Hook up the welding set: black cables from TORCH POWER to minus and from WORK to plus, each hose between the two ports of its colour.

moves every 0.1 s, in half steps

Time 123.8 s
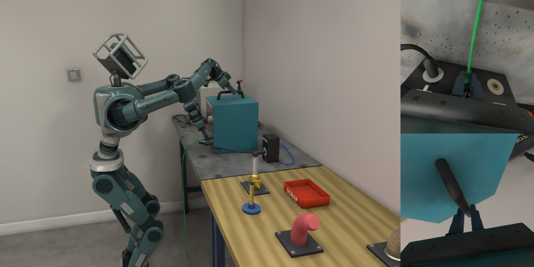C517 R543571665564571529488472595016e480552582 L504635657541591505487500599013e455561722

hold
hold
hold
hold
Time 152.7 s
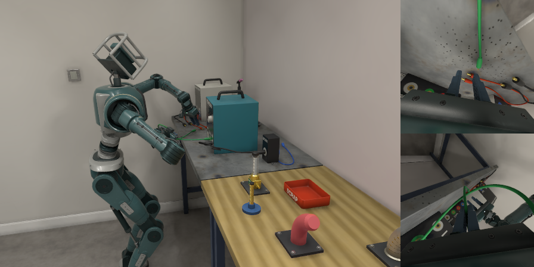C517 R457630674533528590423452543005e465612554 L489633729535588531435500576026e423565769

hold
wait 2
L496502502500496500500
L490504505498492502500
L483506508496486504500
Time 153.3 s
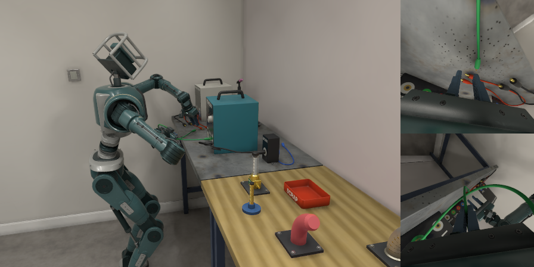C517 R457630674533528590423452543005e465612554 L487634730533589531432500573026e422565769

L477506508494480505500
L477506508494480505500
L479506508496482504500
L486504505498488502500
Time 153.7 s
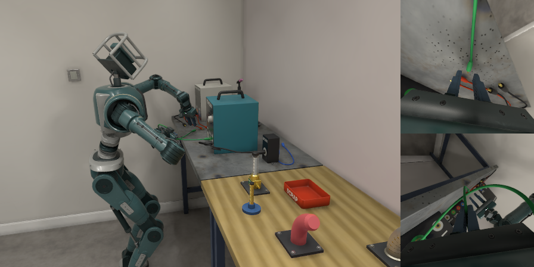C517 R457630674533528590423452543005e465612554 L483635732526591532422500563026e421566770

L492502503498494500500
hold
hold
L500500500500500502500
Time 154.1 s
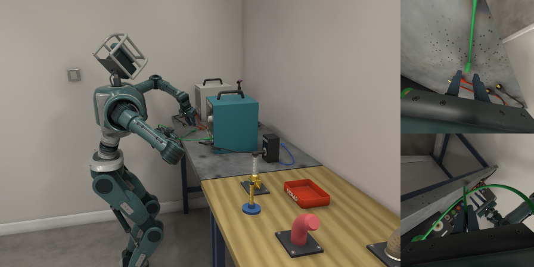C517 R457630674533528590423452543005e465612554 L482635732525591532421500561026e420567771

hold
hold
L502512504500498500500
L505526508
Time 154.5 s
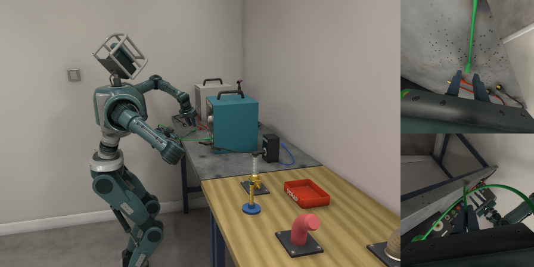C517 R457630674533528590423452543005e465612554 L482637732524591532421500561026e421567771

L507542511
L507546511
L505538508498500500500
L504524504e504502498
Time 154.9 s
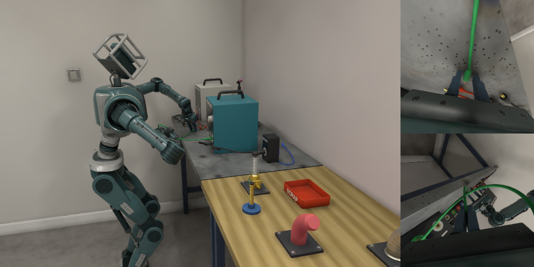C517 R457630674533528590423452543005e465612554 L483645734524592532420500560026e422571771

Le500498500
hold
L500504500
L500504500500500500474
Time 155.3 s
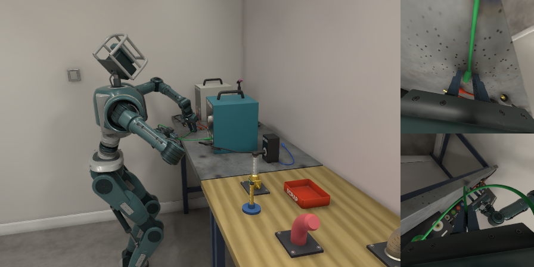C517 R457630674533528590423452543005e465612554 L484645734524592532420500561026e422571770

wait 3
L498504502
hold
hold
R500500500
hold
hold
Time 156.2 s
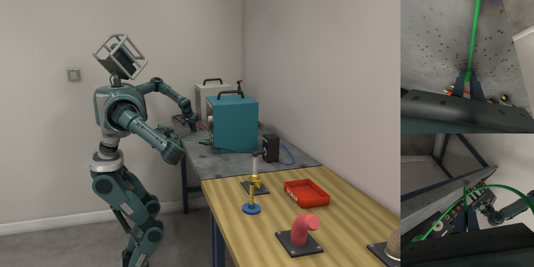C517 R457630674533528590423452543005e465612554 L484645734525592531420501561013e422571770

R500500500500500500521
hold
hold
hold
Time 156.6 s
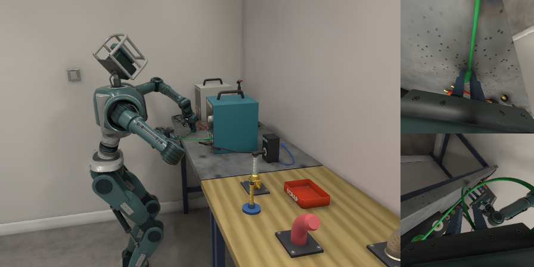C517 R457630674533528590423452543026e465612554 L484645734525592531420501561013e422571770

hold
hold
R506504497500498500500
R513508493500496502500
R529516485496492504500
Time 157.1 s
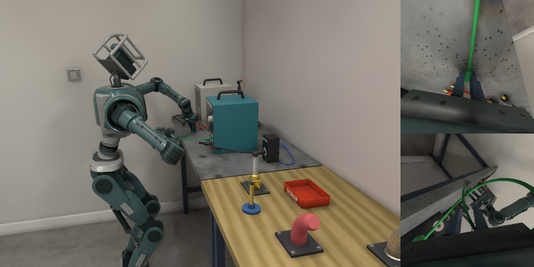C517 R458631673532528591423452542026e465611552 L484645734525592531420501561013e422571770

R546526473495486507500
R555528466493482509500
R553524467489484511500
R538506478485488510500
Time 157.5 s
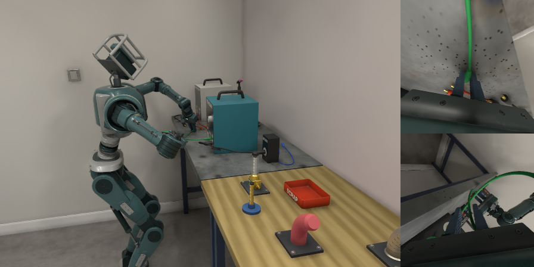C517 R468636667519535592422449536026e464599543 L484645734525592531420501561013e422571770

R515482488477494508500
R496462498469498507500
R482452504462502506500
R476446504460504504500
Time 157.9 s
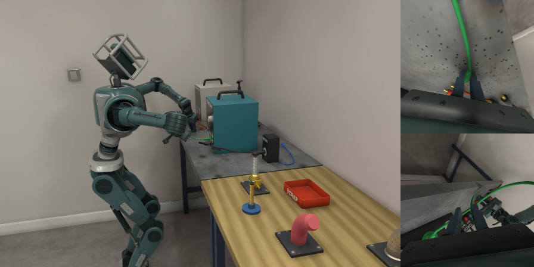C517 R469630665515554583423453544026e472574550 L484645734525592531420501561013e422571770

R474444505460506504500
R474442505462506506500
R472442505462504506500
R474442503462504504500
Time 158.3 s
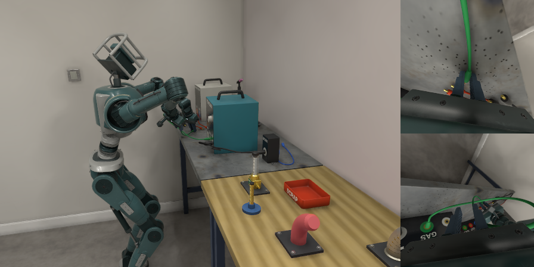C517 R463618666516576563426466559026e471542566 L484645734525592532420501561013e422571770

R474444505464506504500
R476448504468506505500
R480458502475504507500
R484470502480502506500
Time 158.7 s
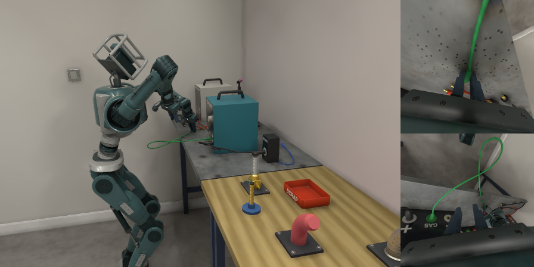C517 R459607666516589543429480568026e461525576 L484645734525592531420501561013e422571770

R490482501486502503500
R496490500
R498496500
hold
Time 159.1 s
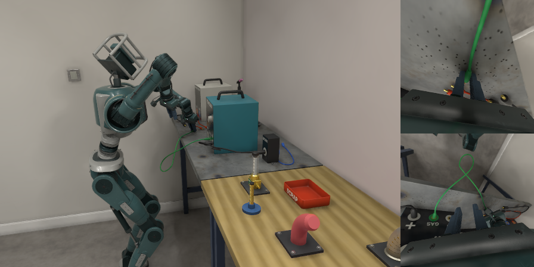C517 R457604666515592537430483570026e460523578 L484645734525592531420501561013e422571771

hold
hold
hold
hold
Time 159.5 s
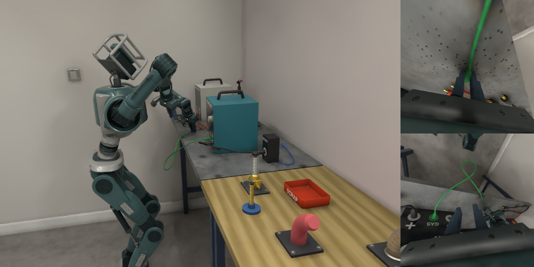C517 R457604666515592537430483570026e460523578 L484645734525592531420501561013e422571771

hold
hold
hold
hold
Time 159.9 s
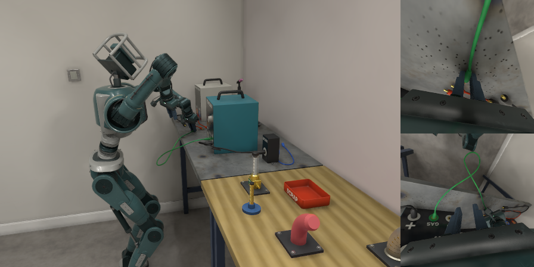C517 R457604666515592537430483570026e461524578 L484645734525592531420501561013e422571771

hold
hold
hold
hold
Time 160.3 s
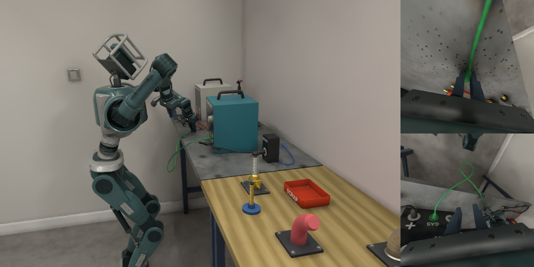C517 R457604666515592537430483570026e461524578 L484645734525592531420501561013e422571771

hold
hold
hold
hold
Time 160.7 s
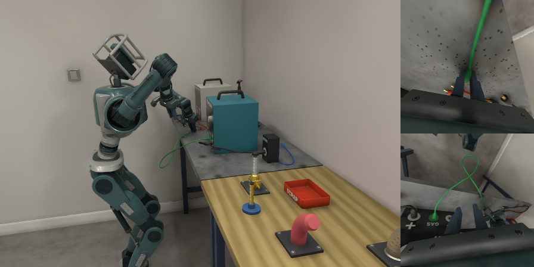C517 R457604666515592537430483570026e461524578 L484645734525592531420501561013e422571771

hold
hold
hold
hold
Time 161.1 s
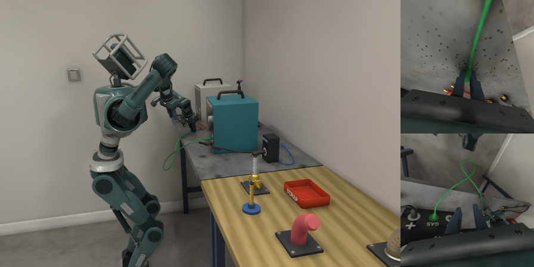C517 R457604666515592537430483570026e461524578 L484645734525592531420501561013e422571771

hold
hold
R510492501500502500530 L498492500
R522480500502504500500 L498476498
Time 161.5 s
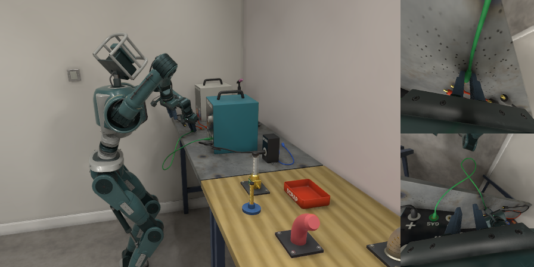C517 R458604667515592537430483570027e461524578 L483645734524592532420500561013e422571771

R540462498504510498500 L497450492
R558444498508516495500e489494473 L499432490500502500500
R572430499510520495500 L513434493500510500500
R580424498510522495500 L530450497500516500500
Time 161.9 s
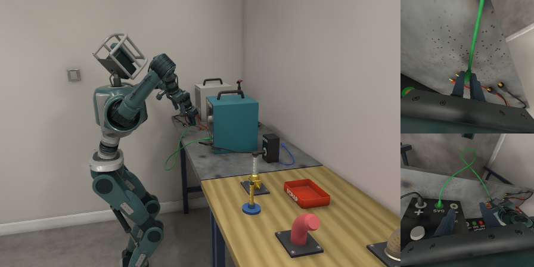C517 R470592666522589540438481576056e459524572 L484633733526592531422500563013e420566771

R584422498509522493500 L552474499500524502500
R584422498507522493500e489494493 L566492501500532502500
R584422500507522493500e490490501 L575502503498534500500e521500486
R584422500507522493500e493490507 L577504504498536498500e523502486
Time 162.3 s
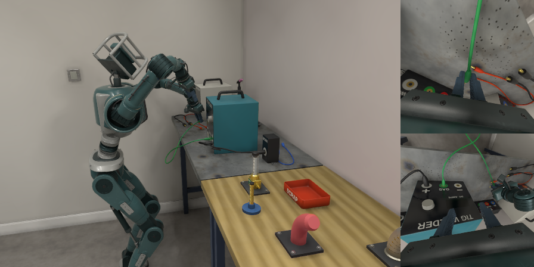C517 R488575666532586541450479584056e457523570 L497630733530592525438500578013e424565768

R584422498507520491500e497492512 L577502504500536498500e524506483
R586422497507520491500e500492518 L577502504500536500500e528508481
R590430499509522491500e503492526 L577502504498536500500e530510479
R596442498509524491500e507496531 L575502505498536500500e532512477
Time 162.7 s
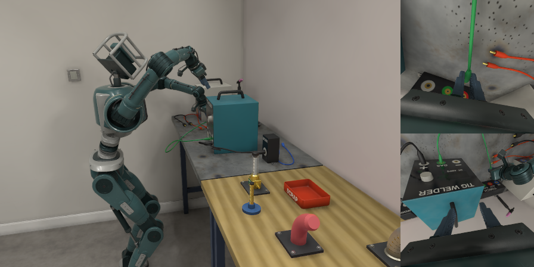C517 R507559666543581539463476590056e457521573 L514630734535593515461500592013e430566764

R604464498507526489500e514502535 L573504505500532498500e533514473
R610486495507528489500e518506538 L569508503500526498500
R602504496509524489500e520510534 L559514506502518500500
R590512497507522489500 L549518507
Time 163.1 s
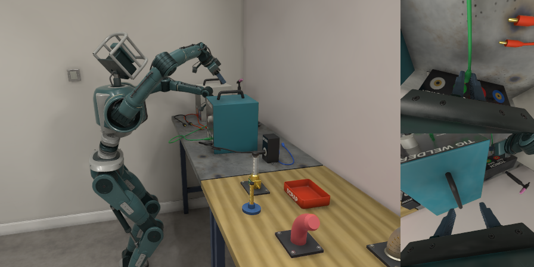C517 R530555665556576534479473594056e461523581 L529633735537593508479500598013e438570757

R570514499505518491500 L533514507
R554512499503514494500 L519508504500500498500
R536508498504508496500 L508504501
R522506500502504496500
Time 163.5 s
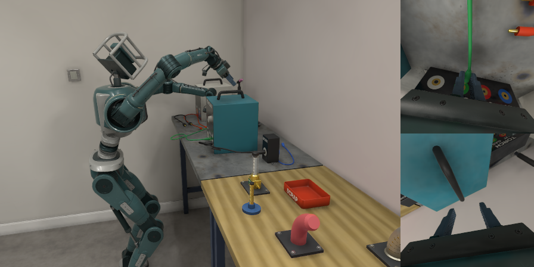C517 R542557664563572530487471595056e465525586 L534635735537592508480500598013e441572754

hold
R502500500
hold
hold
hold
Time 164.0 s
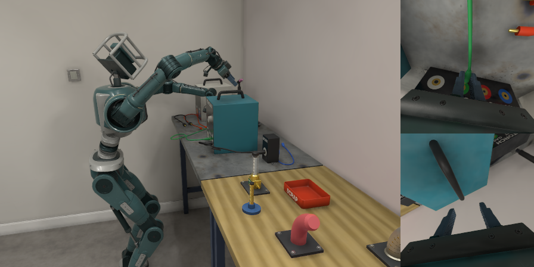C517 R543558664564571530488471595056e465526587 L534635735537592508480500598013e441572754

L510500499500504500500
L520502498
L526502499500502500500
L524500502
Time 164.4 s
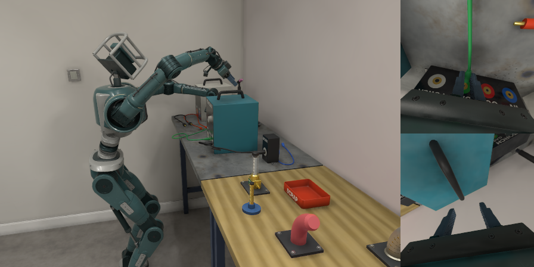C517 R543558664564571530488471595056e465526587 L537635735537593507482500598013e444574751

L520498504
L516500502
L516500502500502498500
L516498502
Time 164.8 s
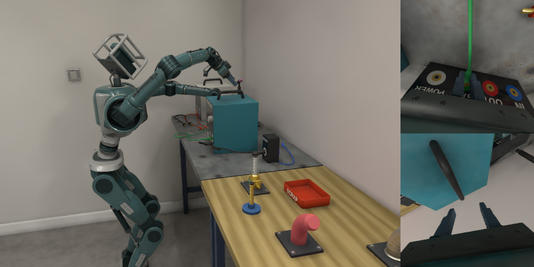C517 R543558664564571530488471595056e465526587 L541636736537593507482500598013e446575747

L512496503
hold
hold
hold
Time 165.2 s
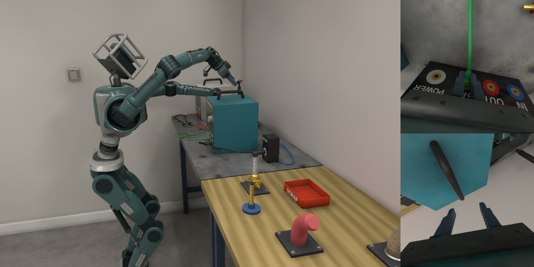C517 R543558664564571530488471595056e465526587 L541636736537593506482500598013e447575746

hold
hold
L516496502502500496500
L524496504501500494500
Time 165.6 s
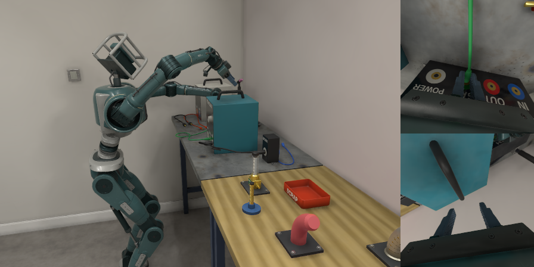C517 R543557664564571530487471595056e465526587 L542636736536593507482500598013e448576745

L529496505
L533496507501500492500
L533496507
L527494505
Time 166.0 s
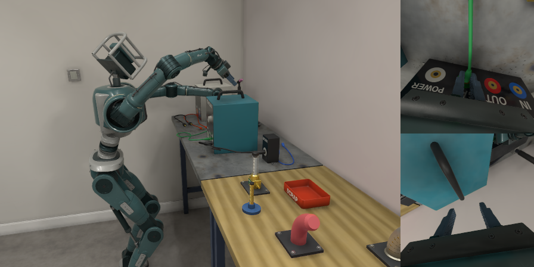C517 R543557664564571530487471595056e465526587 L543636736536593507482500598013e450577742

L527494505501500490500
L525494506
L517494504501500492500
L508494501501500494500
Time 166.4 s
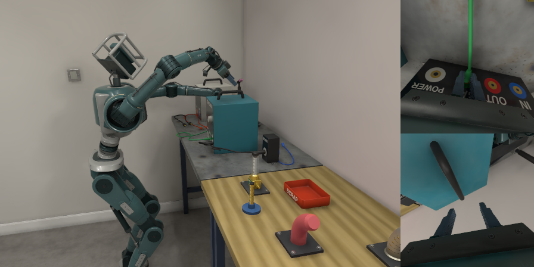C517 R543557664564571530487471595056e465526587 L543636736536593507482500598013e449577742

L502494500
L496494498500500496500
L496494498
hold
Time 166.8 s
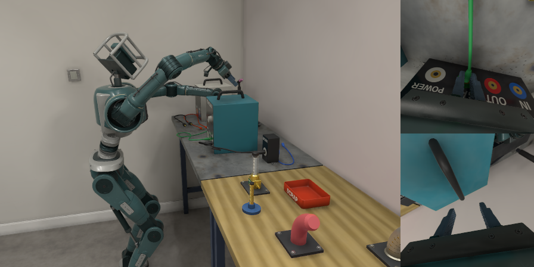C517 R544558664563571530488471595056e465526587 L543636736538592507482500598013e448576745

hold
L496494498500500500513
hold
hold
R500502500500502500500
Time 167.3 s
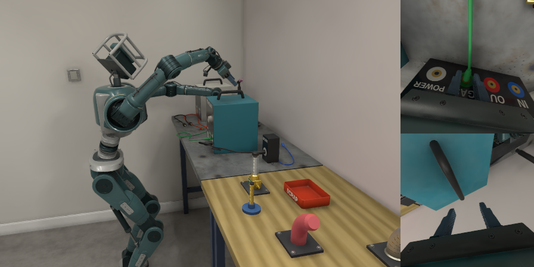C517 R543557664564571530487471595056e465526587 L543635736538592507482500598026e448576745

L496498498
L488488497e493486513
R500498500 L476472496e480472526
L461454494500502500500
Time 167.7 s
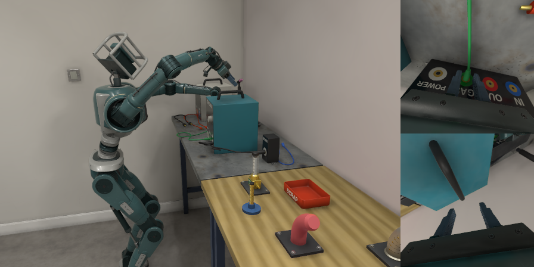C517 R543558664564571529488471595056e465526587 L540632736538592507482500598026e446573748

L448452499500508500500
L439460510498518500500
L436478522498526500507
L439492530500532498500
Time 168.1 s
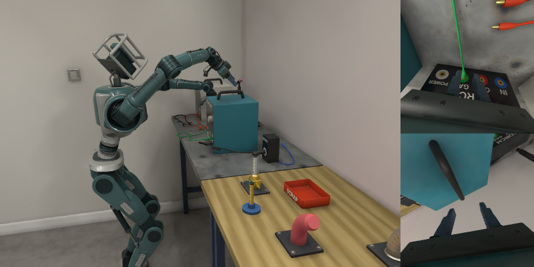C517 R543558664564571529488471595056e465526587 L528623738539592502494500600031e434568761

L443502532500536498500
L445504532498538498500e442504544
L445506534498536498500e440506540
L445504534500536498500
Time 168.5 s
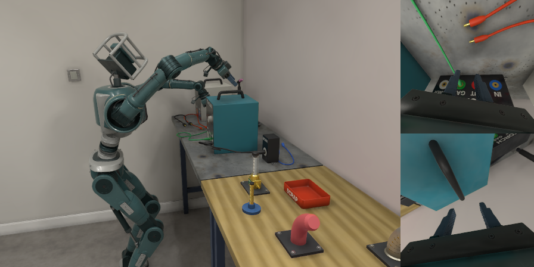C517 R544558664564571529488471595056e465526587 L516624745540591491521500598033e421569771

L445504532500536498500
L445504532498536498500
L445504534498536498500
L443504534500536498500
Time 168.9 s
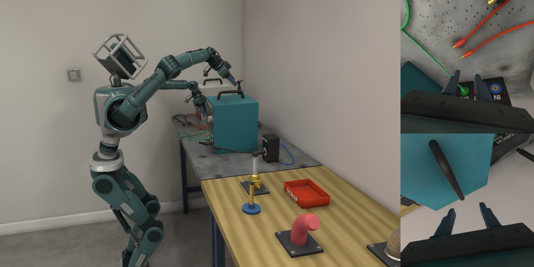C517 R543558664564571529488471595056e465526587 L504624753538591480546500589033e408573777

L443504532500536498500
L445504534498536498500
L445502534498536498500
L443504534498536498500
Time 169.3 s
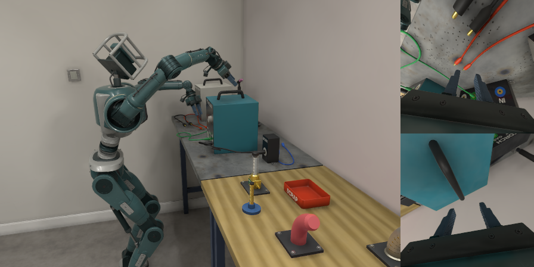C517 R543558664564571529488471595056e465526587 L491625760532590470568500573033e398575780

L443504534500536498500
L443502534500536498500
L443504534498536498500
L441504534498536498500
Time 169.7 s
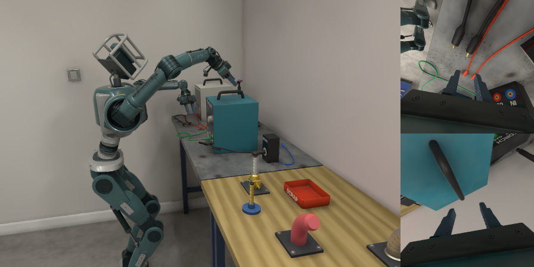C517 R543558664564571529488471595056e465526587 L479626768524589461585500552033e390577782

L443504532498534498500
L447506531498532498500
L458516522498528500500
L471528511500520500500
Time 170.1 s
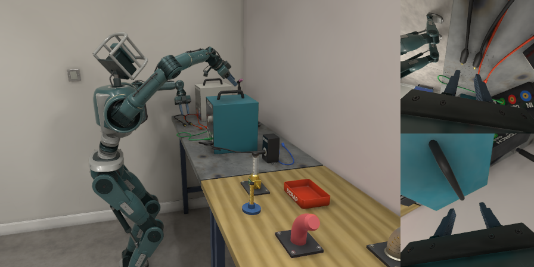C517 R543558664564571529488471595056e465526587 L468628774514588455595500531033e386578782

L484532502500512500500e496500502
L496524498e500498502
L502514498e502500500
hold
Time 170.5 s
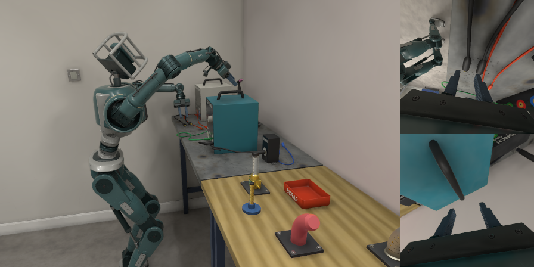C517 R543558664564571529488471595056e465526587 L466633774512588454597500526033e385578782

hold
L500500500
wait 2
L500506498504498500500
L497516494506498501500
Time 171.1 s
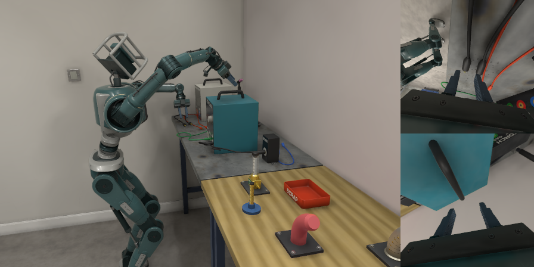C517 R543558664564571529488471595056e465526587 L466634774512589455596500526033e385578782

L497530490508496503500
L497540488511494505500
L499542488508496503500
L501540492
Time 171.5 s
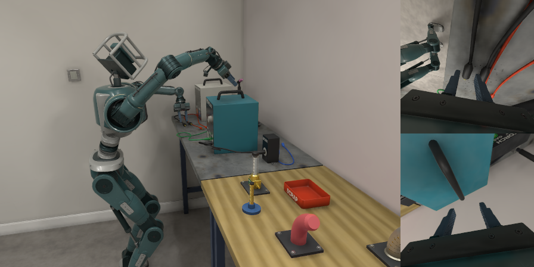C517 R543558664564571529488471595056e465526587 L465641771511592461596500529033e385579782

L501528494
L502518496
hold
L500502500
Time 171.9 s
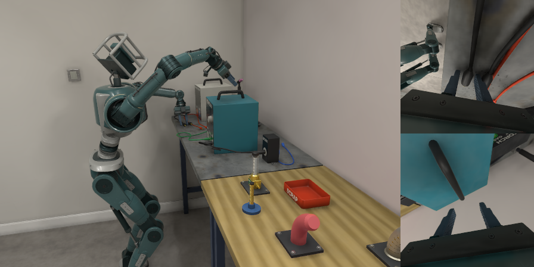C517 R543558664564571529488471595056e465526587 L465646770511592462596500529033e385580782

L500500500500500500467
hold
hold
hold
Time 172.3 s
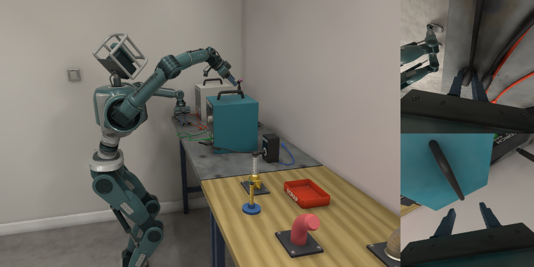C517 R543558664564571529488471595056e465526587 L465646770511592462596500529021e385580782

hold
hold
L498486502
L498470504
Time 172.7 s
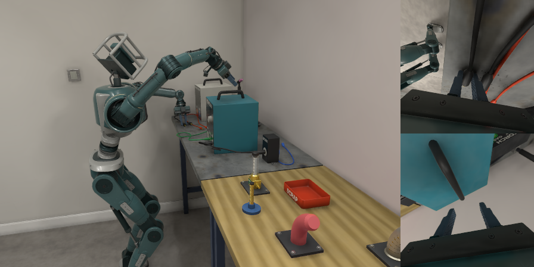C517 R544558664564571529488471595056e465526587 L465645771511592462596500529020e385580782

L499446506500498500500
L502424504500496500500
L512410497500486500500
L521408488498476500500
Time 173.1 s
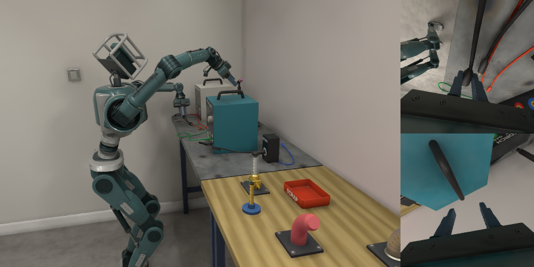C517 R543558664564571529488471595056e465526587 L466630771514592463594500534020e384578782

Re500500500 L528416479498470500500e506480499
L533426473498466500500e512478499
L537430470498464500500
L537434470498464500500
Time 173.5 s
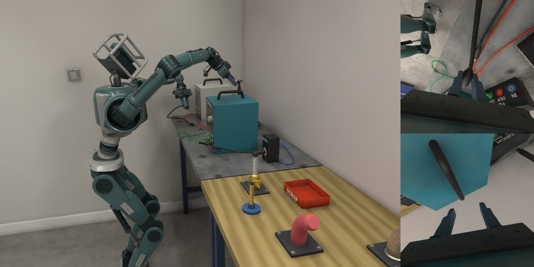C517 R543558664564571529488471595056e465526587 L473613766523591466583500556020e386574782

L537434472500464500500
L535436472500464500500
L537440470498464500500
L539446468498464498500
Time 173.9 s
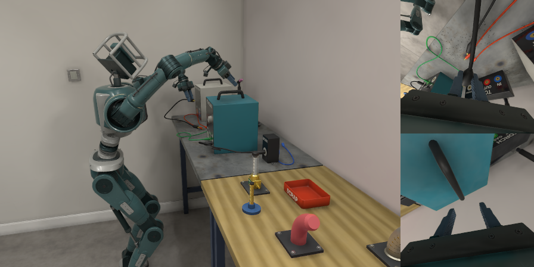C517 R543558664564571529488471595056e465526587 L481599760532591473564500576020e392570781

L545464463500462500500
L550484457500462500500
L557516450500464500500e545484487
L561542446500466502500e551490485
